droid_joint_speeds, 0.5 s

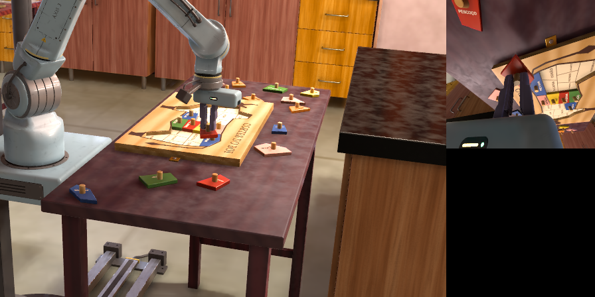R joints 25 24 33 113 -33 55 -79, 503 1 100, 1 -1 -100, -99 13 -1, 11. Torso joints 467. Base. Camera 849 -1406 575, -20 92 -35, 97 23 5

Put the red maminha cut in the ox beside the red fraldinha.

[-0.13, -0.11, 0.43, 0.37, -0.11, -0.17, -0.58, 0.88, 0.000, 0.000, 0.000, 0.000]
